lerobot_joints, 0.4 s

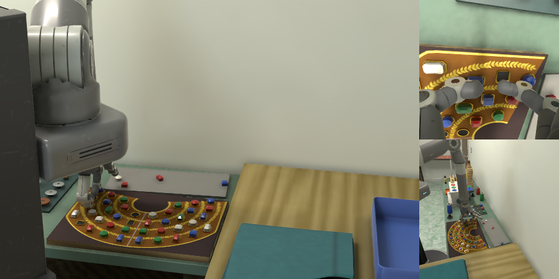R joints -53 62 -2 115 9 -4 6, 347 349 31, 9 7 -99, 77 62 12, 19, tips 0 -21 152, 30 125 157, 0 22 160, -30 124 157. Torso joints 900. Base. Camera -590 -1088 892, 64 67 -37, 73 -68 2
{"j1.pos": -53.1, "j2.pos": 61.6, "j3.pos": -1.5, "j4.pos": 114.9, "j5.pos": 9.2, "j6.pos": -3.5, "j7.pos": 6.1, "grip.pos": 13, "thumb_x.pos": 0.0, "thumb_y.pos": -20.7, "thumb_z.pos": 152.1, "index_x.pos": 30.3, "index_y.pos": 124.7, "index_z.pos": 157.0, "middle_x.pos": 0.0, "middle_y.pos": 22.0, "middle_z.pos": 160.3, "ring_x.pos": -30.3, "ring_y.pos": 124.5, "ring_z.pos": 157.2, "t1.pos": 900.2, "forward.pos": 0.0, "left.pos": 0.0, "turn_left.pos": 0.0}

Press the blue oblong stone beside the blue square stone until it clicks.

{"j1.pos": -52.9, "j2.pos": 63.8, "j3.pos": -1.4, "j4.pos": 113.6, "j5.pos": 9.6, "j6.pos": -5.4, "j7.pos": 6.5, "grip.pos": 17, "thumb_x.pos": 0.0, "thumb_y.pos": -27.2, "thumb_z.pos": 161.0, "index_x.pos": 30.3, "index_y.pos": 124.5, "index_z.pos": 157.4, "middle_x.pos": 0.0, "middle_y.pos": 21.3, "middle_z.pos": 160.3, "ring_x.pos": -30.3, "ring_y.pos": 124.3, "ring_z.pos": 157.4, "t1.pos": 898.4, "forward.pos": 0.1, "left.pos": 0.0, "turn_left.pos": 0.0}
